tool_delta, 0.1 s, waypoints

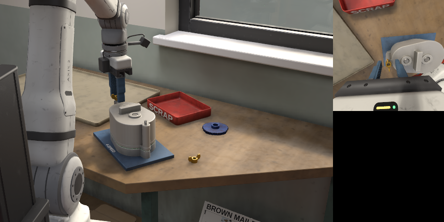R -137 449 1137, 1 100 0, 50 0 -87, 38. Camera 573, 0 40 92, 100 0 0

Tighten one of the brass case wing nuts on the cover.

R500499500500500500507
